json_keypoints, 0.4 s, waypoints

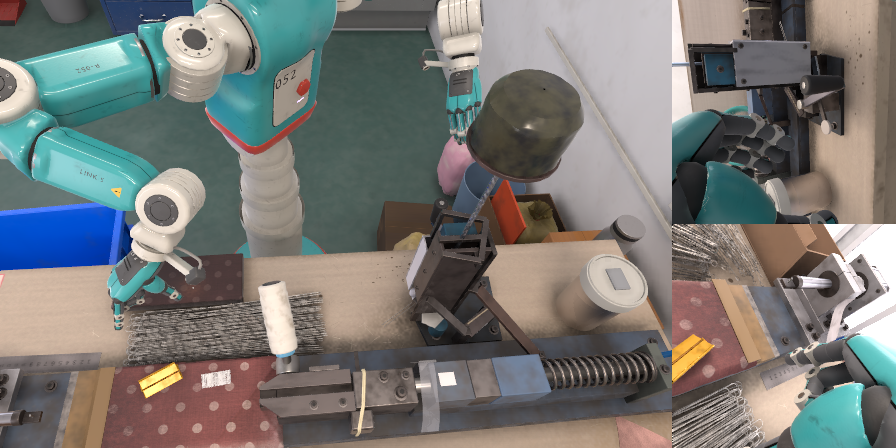R 198 -391 134, 16 -6 -99, -31 -95 0, 46, tips 10 -7 82, 10 69 82, 4 29 49, -7 27 44, -14 26 39. L 346 120 183, 47 16 -87, -33 94 0, 41, tips 10 -5 82, 14 -56 82, 3 -56 83, -8 -56 80, -18 -57 72. Camera 496 -428 668, -32 46 -83, 77 64 6
{"right": {"points": [178.3, -384.0, 252.6, 207.7, -359.6, 134.3, 187.5, -421.9, 134.5], "thumb": [10.1, -6.8, 81.6], "index": [10.1, 68.7, 82.0], "middle": [4.5, 28.7, 48.7], "ring": [-6.6, 26.6, 43.8], "little": [-13.9, 25.5, 39.2]}, "left": {"points": [289.8, 100.5, 287.1, 336.1, 148.7, 182.9, 356.1, 91.4, 182.9], "thumb": [10.2, -5.4, 81.6], "index": [14.1, -55.7, 82.4], "middle": [2.6, -56.3, 82.6], "ring": [-8.3, -56.2, 80.4], "little": [-18.0, -57.2, 72.1]}}

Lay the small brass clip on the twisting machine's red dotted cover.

{"done": true}
